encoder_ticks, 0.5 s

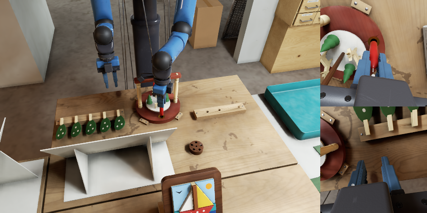R joints -6 -10 125 0 -104 -1, 404 -180 1016, 21 3 -98, 12 -99 0, 29. L joints -23 17 87 0 -104 89, 500 40 972, 0 0 -100, 92 -40 0, 16. Torso joints 830. Base. Camera 1284 -34 1735, -71 6 -71, 9 100 0
1978,1940,3473,2050,870,2039,29,1790,2236,3038,2049,869,3063,16,830,0,0,2048

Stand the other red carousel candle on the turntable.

1978,1940,3473,2051,870,2039,29,1790,2235,3018,2048,890,3062,0,830,0,0,2048
